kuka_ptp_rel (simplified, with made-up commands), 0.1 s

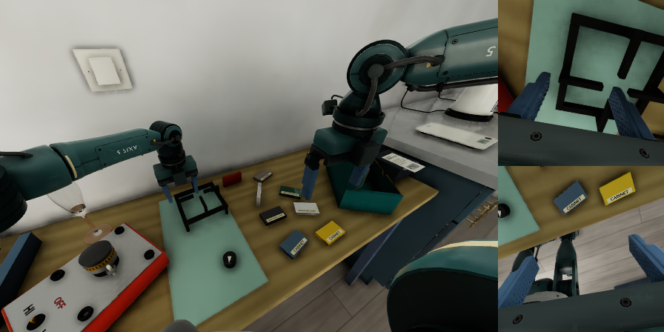R joints -4 129 21 128 -50 77 -138, 310 -278 260, 0 0 -100, 0 -100 0, 110. L joints 95 6 -103 56 -79 82 -120, 574 34 98, 0 0 -100, 20 -98 0, 72. Torso joints 450. Base. Camera 112 -29 493, 78 -27 -57, -33 -94 0

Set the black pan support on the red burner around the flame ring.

R: PTP_REL {A1 0.05, A2 -0.02, A3 -0.02, A4 0.03, A5 0.00, A6 0.01, A7 0.01}
L: PTP_REL {A1 -0.57, A2 -0.08, A3 -0.19, A4 -0.23, A5 -0.28, A6 -0.51, A7 -0.11}
